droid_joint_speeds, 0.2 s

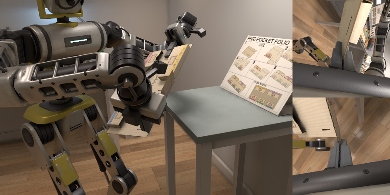R joints 78 37 -72 73 111 -91 -61, 495 -137 935, -23 50 -83, 97 17 -17, 1. L joints 32 58 -9 116 -62 84 35, 373 183 1050, 5 -85 -53, -21 -53 82, 1. Torso joints 369. Camera 817 -555 1191, -57 75 -33, 81 59 -6

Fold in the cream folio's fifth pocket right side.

[0.03, 0.05, -0.05, 0.11, 0.02, 0.05, 0.89, 1.00, 0.00, 0.00, 0.00, 0.00, 0.00, 0.00, 0.00, 1.00, 0.000]
